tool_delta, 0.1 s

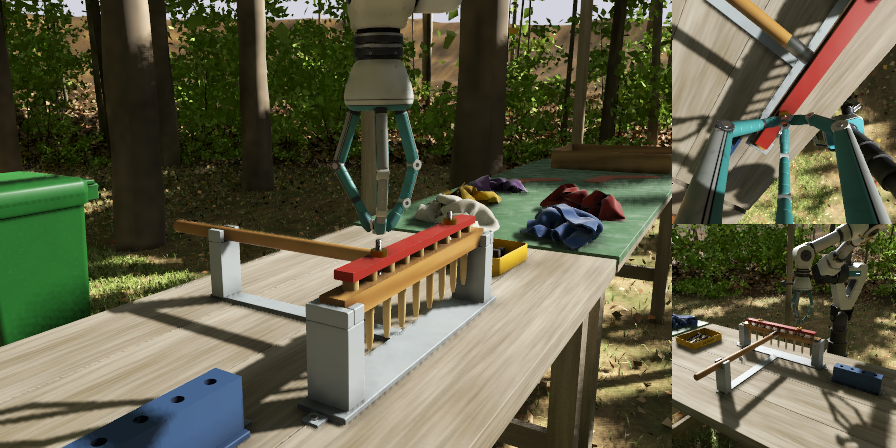R 52 162 743, 0 100 0, 87 0 -49, 11, tips 0 -12 199, 12 7 199, -8 6 199. Base. Camera 369, 0 21 98, 100 1 0

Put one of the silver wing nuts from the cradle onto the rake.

R499500513500500500489t500514495i483488492m516490493 B500500500
